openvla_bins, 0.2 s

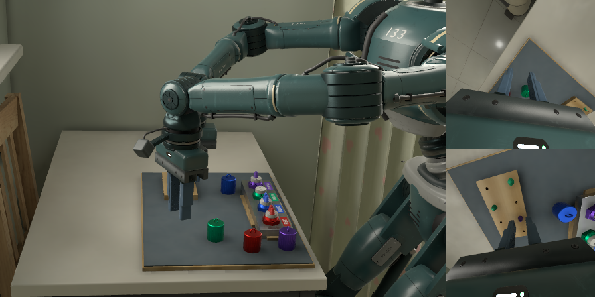R -76 62 1526, -4 94 34, 99 0 13, 22. L -78 107 1202, -5 94 33, -52 -31 80, 31. Base. Camera 622, 5 -94 -33

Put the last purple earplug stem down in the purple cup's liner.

128 135 131 128 128 128 52 128 128 128 128 128 128 72 128 128 128
